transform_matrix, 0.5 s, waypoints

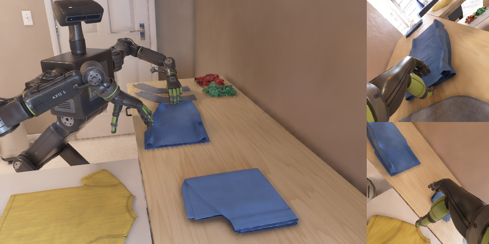R 401 -289 985, 1 -1 -100, 65 76 0, 96, tips 15 -12 123, 21 106 124, 4 106 125, -13 107 122, -28 104 102. L 278 404 810, 7 -15 -99, -50 85 -16, 42, tips 15 -18 124, 21 -75 125, 4 -75 125, -13 -76 122, -27 -78 109. Base. Camera 877 -1128 1423, -30 86 -41, 95 32 -2
right matrix: -0.764 0.645 0.007 0.401 0.645 0.764 -0.005 -0.289 -0.009 0.000 -1.000 0.985; gripper: 0.096; thumb: 0.015 -0.012 0.123; index: 0.021 0.106 0.124; middle: 0.004 0.106 0.125; ring: -0.013 0.107 0.122; little: -0.028 0.104 0.102
left matrix: -0.860 -0.504 0.073 0.278 -0.510 0.848 -0.147 0.404 0.012 -0.164 -0.986 0.810; gripper: 0.042; thumb: 0.015 -0.018 0.124; index: 0.021 -0.075 0.125; middle: 0.004 -0.075 0.125; ring: -0.013 -0.076 0.122; little: -0.027 -0.078 0.109
base: 0.000 0.000 0.000

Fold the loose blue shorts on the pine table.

right matrix: -0.764 0.645 0.007 0.400 0.645 0.764 -0.006 -0.290 -0.009 0.000 -1.000 0.985; little: -0.028 0.105 0.102
left matrix: -0.860 -0.505 0.073 0.278 -0.510 0.848 -0.147 0.401 0.012 -0.164 -0.986 0.796; middle: 0.004 -0.076 0.125; little: -0.027 -0.079 0.109
